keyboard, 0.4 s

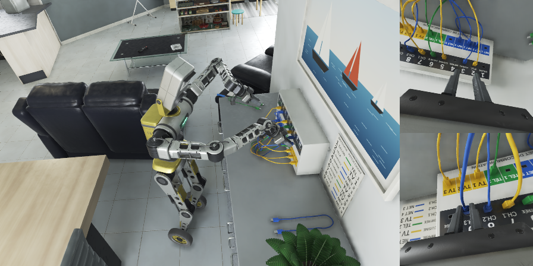R 382 1006 974, 69 72 1, -1 0 100, 15. L 258 915 1249, 76 64 1, -2 0 100, 30. Base. Camera 2114, -7 67 74, 99 10 0

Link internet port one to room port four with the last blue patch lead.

R> d12 s1 x15
